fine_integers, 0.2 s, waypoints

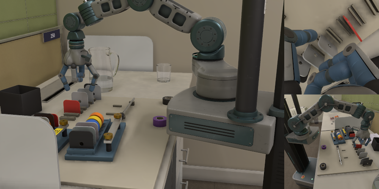R 645 -44 106, 0 0 -100, 95 33 0, 80, tips 0 -49 157, -17 0 123, 0 50 158, 22 0 94. Base. Camera -241 1024 480, 47 -84 -29, -87 -48 -1
64496,-4393,10560,-18226,-25561,6,8014,0,-4935,15749,-1737,0,12255,0,4978,15804,2248,0,9435,0,0,0

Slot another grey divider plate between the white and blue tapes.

65796,-5741,10549,-18378,-25541,-54,7971,0,-4984,15787,-2460,0,11043,0,4942,15799,2319,0,9840,-2,0,-1
